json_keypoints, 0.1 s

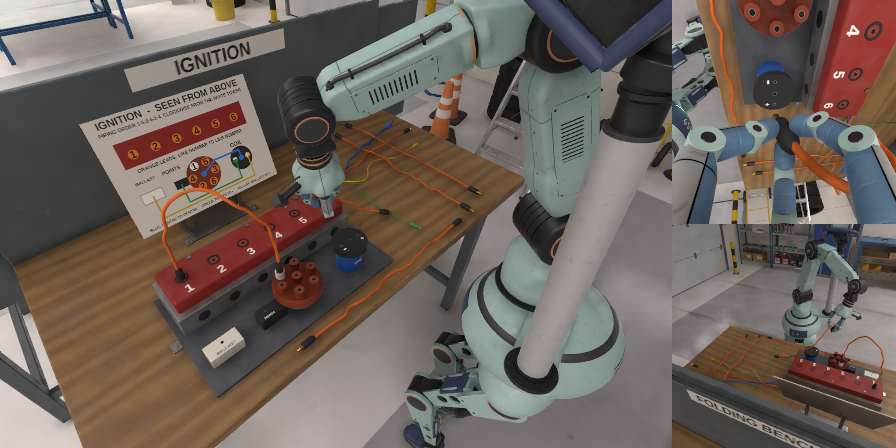R 365 226 1128, 12 -29 -95, 77 -58 28, 11, tips 0 -13 145, 14 6 146, -11 7 146. Base. Camera 4 670 1621, 43 -58 -69, -80 -60 1
{"arm": {"points": [350.1, 260.9, 1242.1, 352.9, 234.9, 1124.0, 377.0, 216.8, 1132.7], "thumb": [0.0, -13.2, 145.0], "index": [13.7, 5.9, 146.2], "middle": [-11.1, 6.8, 145.7]}, "base": [0.0, 0.0, 0.000]}

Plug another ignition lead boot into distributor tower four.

{"arm": {"points": [352.5, 298.7, 1211.7, 370.8, 277.4, 1094.6, 386.6, 266.5, 1100.8], "thumb": [0.0, -1.4, 139.1], "index": [-5.5, -2.8, 134.8], "middle": [6.7, -3.7, 134.6]}, "base": [0.1, 0.1, 0.000]}
